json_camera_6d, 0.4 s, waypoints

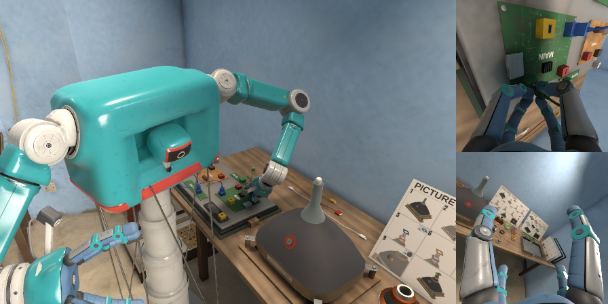R -133 164 431, 96 -6 27, 27 44 -85, 126, tips 0 -73 123, 72 0 123, 0 72 123, -72 0 123. L 106 171 1247, -26 46 85, -92 -38 -8, 11, tips 0 18 122, 5 0 116, 0 -7 116, -17 0 122. Base. Camera 801, 0 -88 -47
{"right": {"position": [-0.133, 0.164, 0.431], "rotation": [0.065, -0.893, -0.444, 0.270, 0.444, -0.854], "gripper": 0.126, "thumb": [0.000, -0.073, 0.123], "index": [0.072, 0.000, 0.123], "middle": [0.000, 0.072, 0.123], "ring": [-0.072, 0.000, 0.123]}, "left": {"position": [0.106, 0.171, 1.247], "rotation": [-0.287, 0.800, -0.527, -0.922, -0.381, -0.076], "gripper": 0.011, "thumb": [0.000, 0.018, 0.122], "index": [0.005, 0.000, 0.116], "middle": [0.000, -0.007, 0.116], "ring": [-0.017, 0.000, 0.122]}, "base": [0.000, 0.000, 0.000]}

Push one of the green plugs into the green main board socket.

{"right": {"position": [-0.133, 0.164, 0.431], "rotation": [0.065, -0.893, -0.445, 0.270, 0.445, -0.854], "gripper": 0.126, "thumb": [0.000, -0.073, 0.123], "index": [0.072, 0.000, 0.123], "middle": [0.000, 0.072, 0.123], "ring": [-0.072, 0.000, 0.123]}, "left": {"position": [0.108, 0.174, 1.252], "rotation": [-0.287, 0.800, -0.527, -0.922, -0.381, -0.076], "gripper": 0.000, "thumb": [0.000, 0.002, 0.114], "index": [-0.003, 0.000, 0.111], "middle": [0.000, 0.003, 0.110], "ring": [0.007, 0.001, 0.107]}, "base": [0.000, 0.000, 0.000]}
